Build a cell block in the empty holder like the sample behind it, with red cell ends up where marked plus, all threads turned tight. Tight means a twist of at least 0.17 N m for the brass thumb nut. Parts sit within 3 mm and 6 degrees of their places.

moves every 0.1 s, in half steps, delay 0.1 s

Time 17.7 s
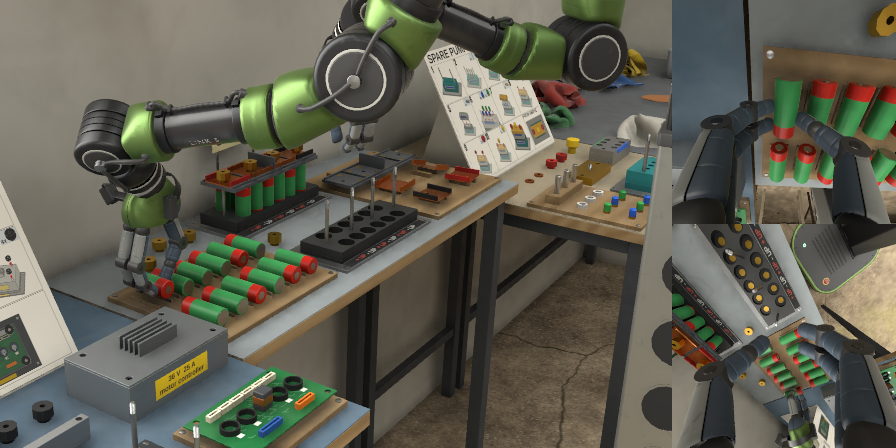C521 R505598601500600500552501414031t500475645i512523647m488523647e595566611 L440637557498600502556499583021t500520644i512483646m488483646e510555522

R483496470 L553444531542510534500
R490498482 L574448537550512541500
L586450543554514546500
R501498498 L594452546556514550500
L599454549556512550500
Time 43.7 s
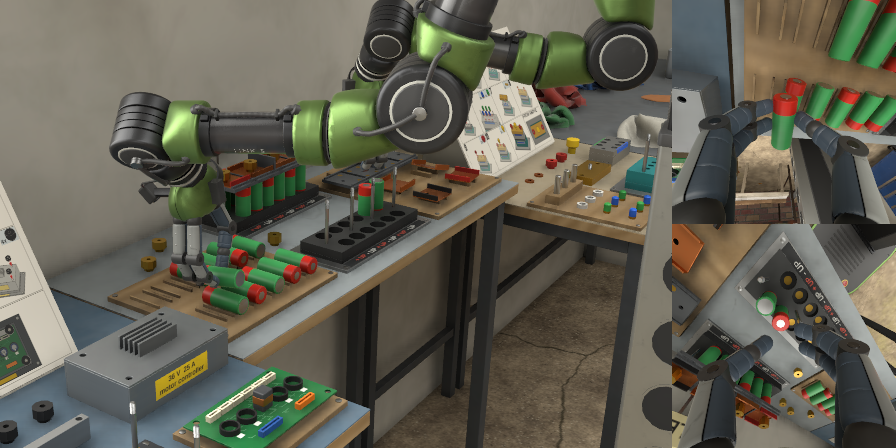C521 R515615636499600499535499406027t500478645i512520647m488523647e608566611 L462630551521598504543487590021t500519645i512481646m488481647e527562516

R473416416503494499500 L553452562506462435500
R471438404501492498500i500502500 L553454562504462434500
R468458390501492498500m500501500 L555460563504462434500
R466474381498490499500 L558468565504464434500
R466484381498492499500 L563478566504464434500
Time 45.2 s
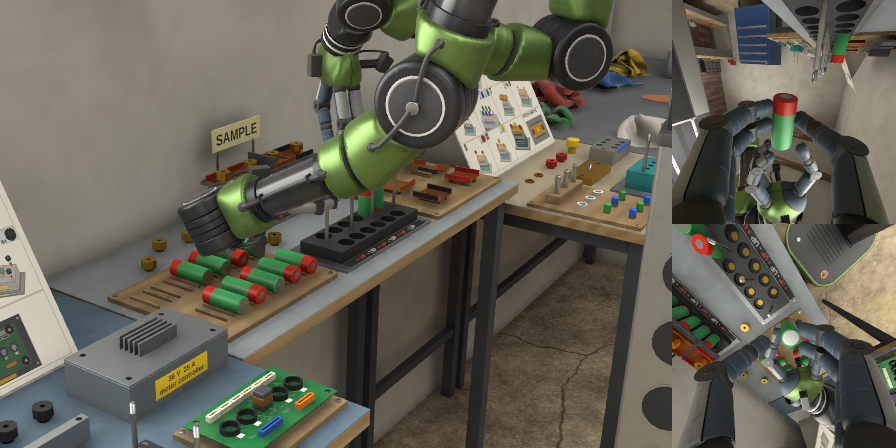C521 R502599596500600500544500410031t500476645i512524647m488524647e588566608 L499615593582505557443496582021t500519645i512481646m488481647e528562521

R503526499 L509498508
R503524499
R502518501
L503498499500500500500m500511496
hold
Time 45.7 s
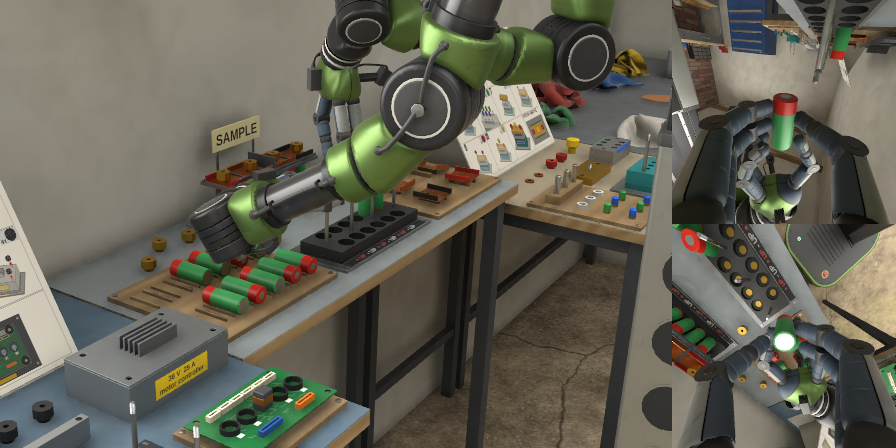C521 R502604596500600500544500410031t500476645i512524647m488524647e590566609 L500615594581500559441500581021t500519645i512481646m488481647e530563521

R503502499
R503500499
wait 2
Rt500504500i500494500m500495500
hold
Rt500504500i500494500m500495500
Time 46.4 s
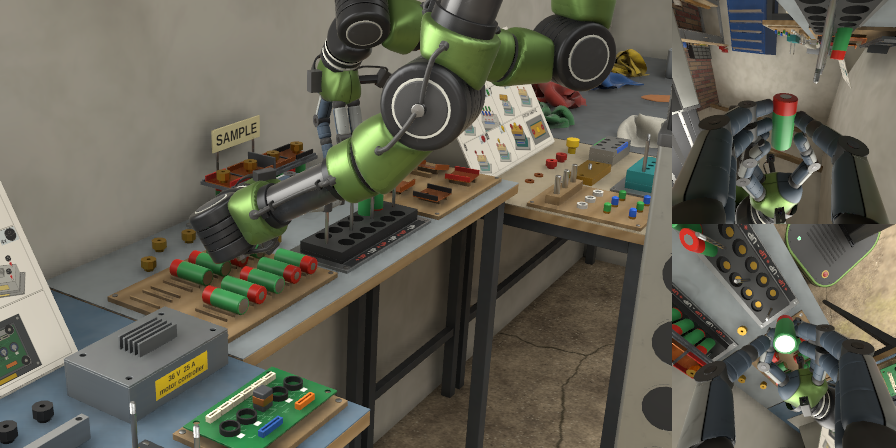C521 R502604596500600500544500410031t500476645i512524647m488524647e590566609 L500615594581500559441500581021t500519645i512481646m488482647e530563521

Rt500504500i500494499m500495500
Rt500504500i500494499m500495500
Rt500499500i500499500m500495500
Rt500502499i500498499m500498499
Rt500508497i500494498m500495498
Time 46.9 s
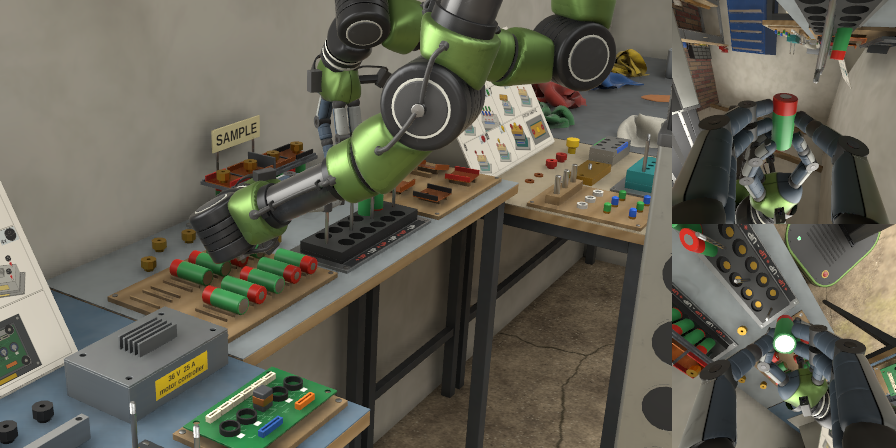C521 R502604596500600500544500410020t500480646i512517647m488517647e590566609 L500615594581500559441500581021t500519645i512481646m488482646e530563521

Rt500512496i500491497m500493497
Rt500509497i500493498m500494498
Ri500492498
hold
Ri500492497
hold
Rt500509497m500493498 Lt500494498i500505498m500505498
Ri500492497 Lt500501500i500501500m500501500
Rm500493497 Lt500502500i500498500m500499500
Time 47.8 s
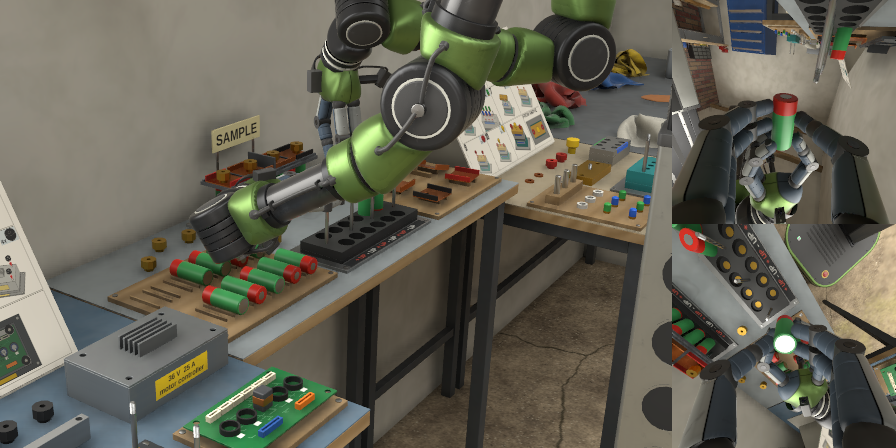C521 R502604596500600500544500410018t500482645i512516647m488516647e590566609 L500615594581500559441500581021t500519645i512481646m488481646e530563521

Rt500510497i500491497 Lt500502500i500497500m500497500
Lt500503500i500496500m500496500
Lt500503500i500496500m500496500
Rt500510496m500492497 Lm500496500
Lt500502500i500498500
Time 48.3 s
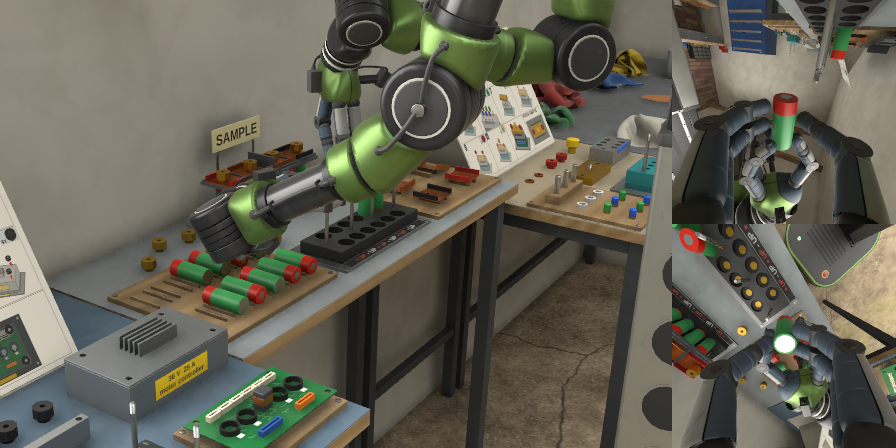C521 R502604596500600500544500410017t500482645i512516647m488516646e590566609 L500615594581500559441500581030t500524645i512477647m488477647e530563521

Lt500502500
Rt500511496i500490496
L496500495
Rm500491497 L486500489
R505498508 L472500477500502504500
R507498519 L460500465500506512500
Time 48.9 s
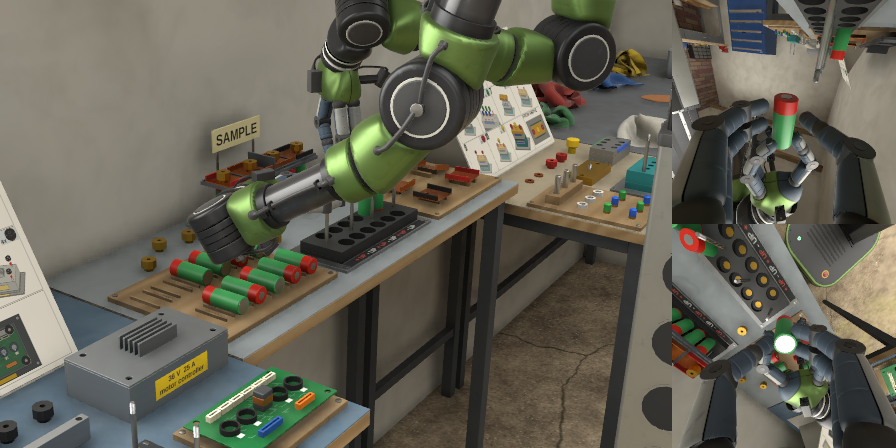C521 R502604596500600500544500410017t500482645i512516646m488516646e590566609 L500615594581500559441500581034t500526645i512475647m488475647e529563521

R511496538500498500500 L454500457500512526500
R517492563 L454502452499520542500
R524490586 L460504451498526556500
R530488602 L463506450498530563500
R531490607503500499500 L466508450497532564500t500499500i500502500m500502500
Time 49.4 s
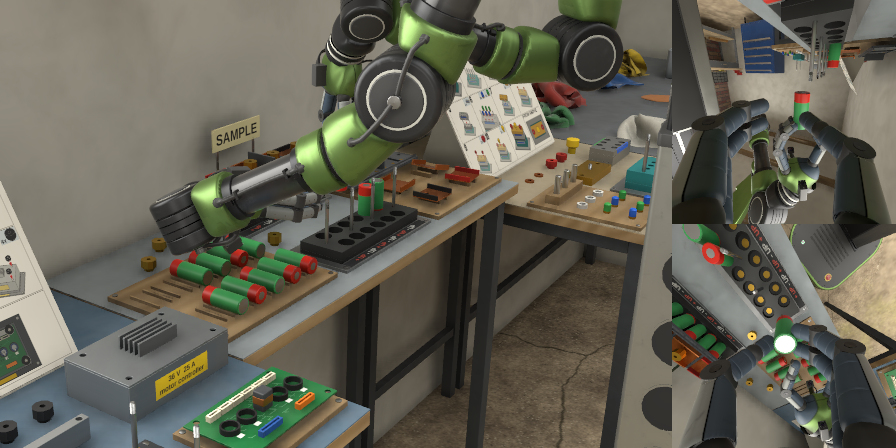C521 R504603605500600500545500411017t500482645i512516646m488516646e594566611 L490616585584517551450489586034t500526645i512475647m488475647e522560520

R531494607 L467508451497534564500t500495499i500504499m500505499
R528504598 L466510450497534564500t500499500i500501500m500502500
R523514583 L466512450497536564500i500499500m500499500
R519528559 L464514449497538564500m500498501
R512540534 L466516450498538567500i500499500m500499500
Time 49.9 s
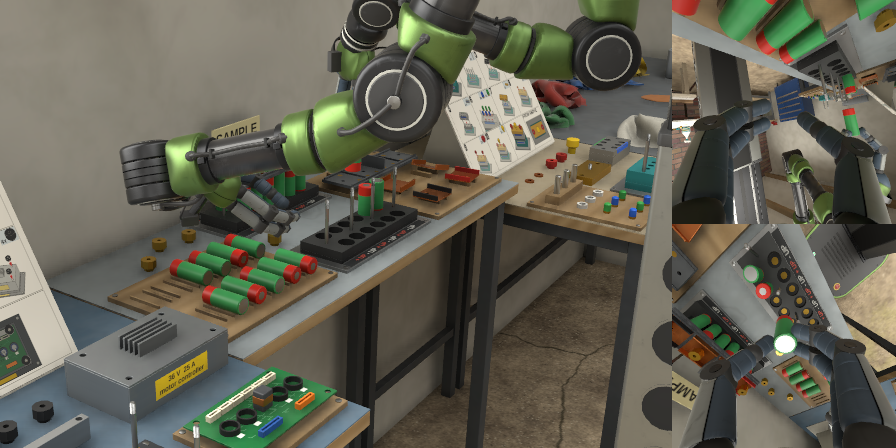C521 R510603627501600501545500411017t500482645i512516646m488516646e602566612 L483619574576557531481474595030t500524645i512477646m488477646e521560519

R506550516 L466518450499538566500
R504556505 L470520450497538564500
R503552502 L470522450495538563500
R503542499 L472524451495540563500
R503528499 L470526450495540563500
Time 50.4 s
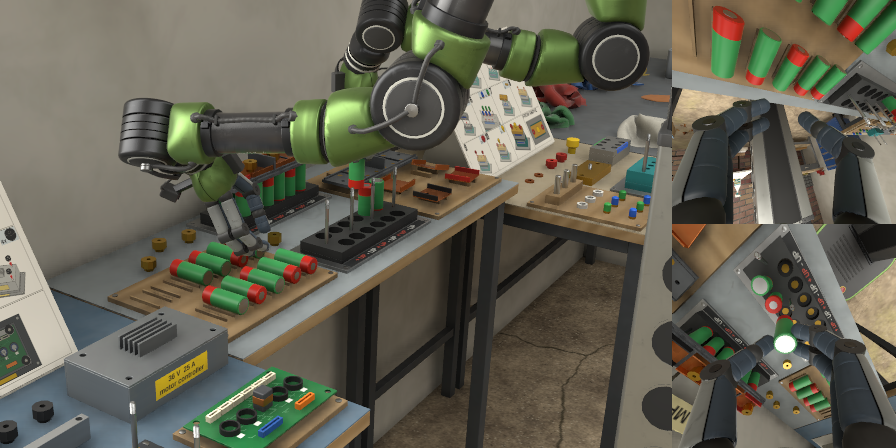C521 R511613631501600501545501411017t500482645i512516646m488516646e605566612 L475624563547587513520476595031t500524645i512476646m488477646e527562518

L472526451494540562500
L474528455495536556500
L480532464494528546500
L486534474496520533500
L494532484
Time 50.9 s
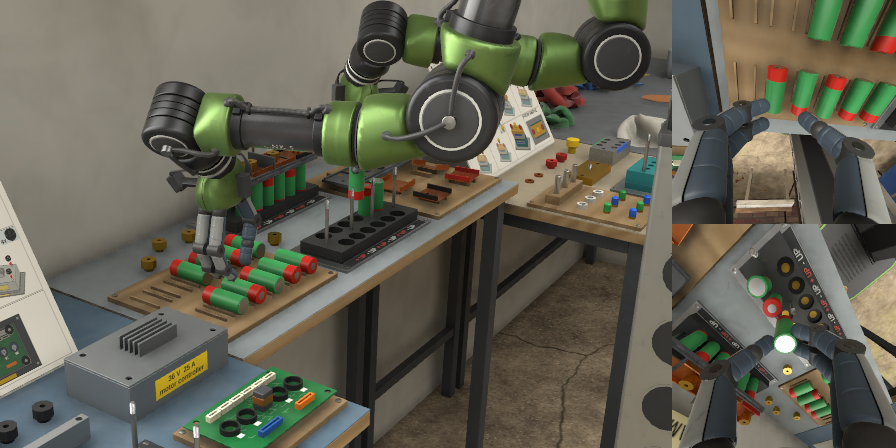C521 R511617631501600501545501411017t500482645i512516646m488516646e605566612 L468630553508600502551494586031t500524645i512476646m488477646e537565515

L497524493
hold
hold
hold
hold
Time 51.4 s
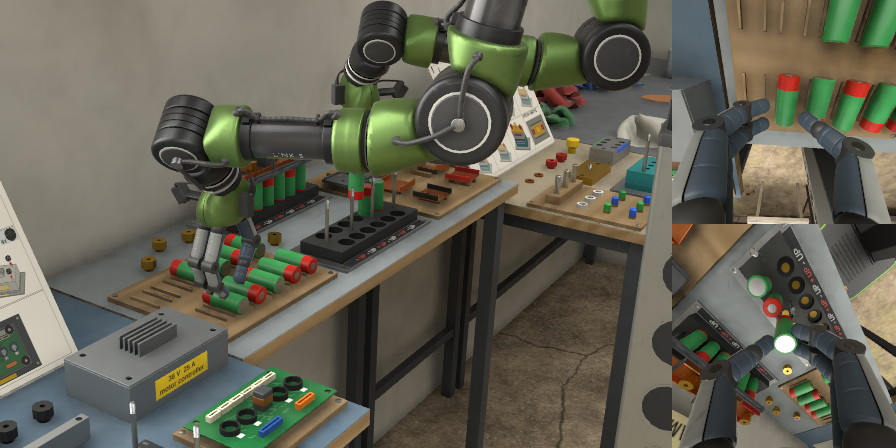C521 R511617631501600501545501411017t500482645i512516646m488516646e605566612 L466635551501600500556499583031t500524645i512476646m488477646e538565515

R503504499
R501510498 L503498499
R501524498
R501536498
R504536498
R504530498
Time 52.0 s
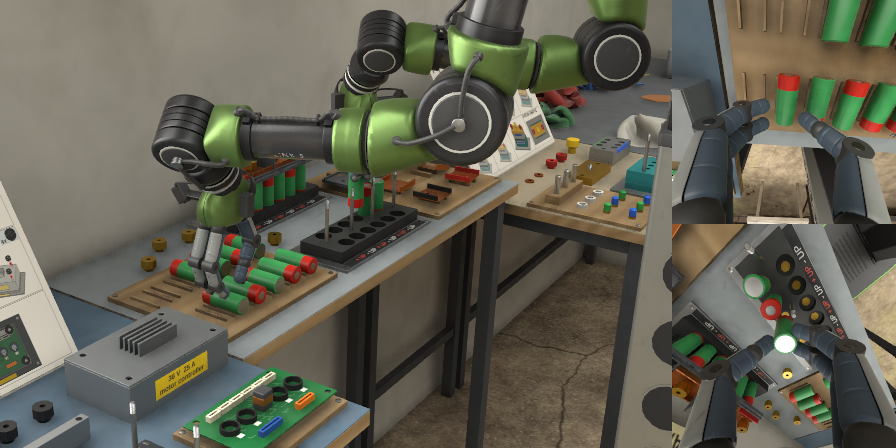C521 R511622631501600501545501411017t500482645i512516646m488516646e605566612 L466635551501600500556499583031t500524645i512476646m488477646e539565515

R503516499
hold
hold
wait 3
R501500498 L503500499499500502500
R501502498 L502504501
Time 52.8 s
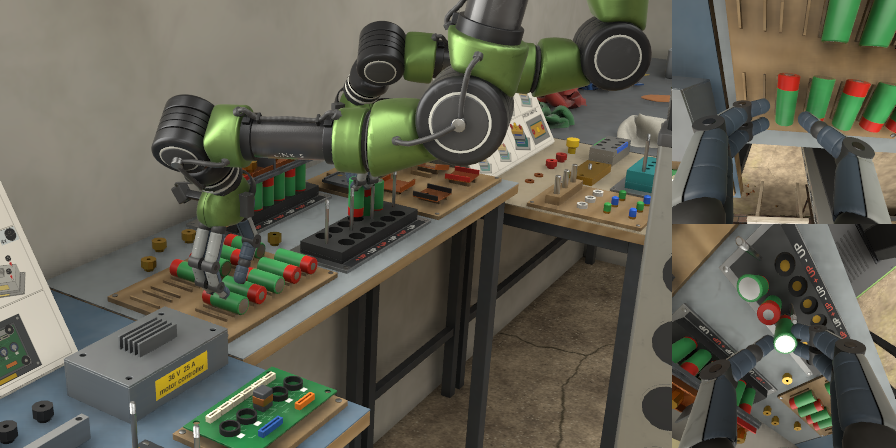C521 R511625631501600501545501411017t500482645i512516646m488516646e605566612 L466635551501600500556499583031t500524645i512476646m488477646e539565515

R501504498 L501506503
R501508498 L501510503
R503510499 L502510501
R503512499 L503512499
R503512499 L503512499
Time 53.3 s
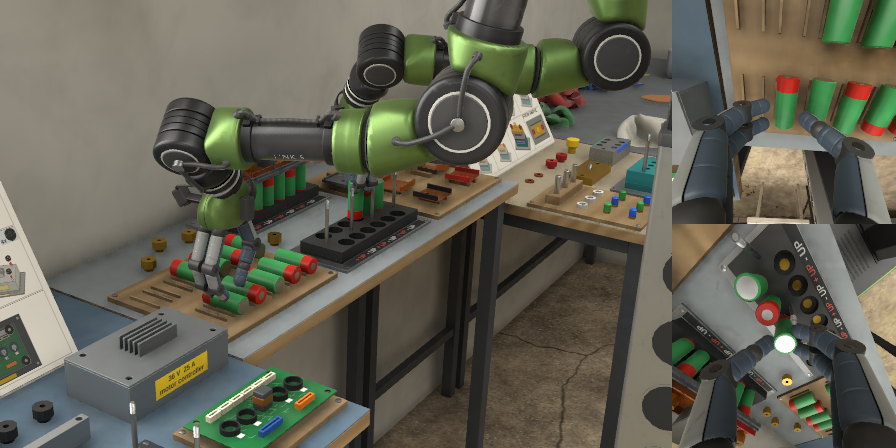C521 R511626631501600501545501411017t500482645i512516646m488516646e605566612 L466637552500600500556500583031t500524645i512476646m488477646e538565515

R503512499 L501512498
R502510501 L501512498
R500510500 L501512498
R500508500 L503512499
L502512501
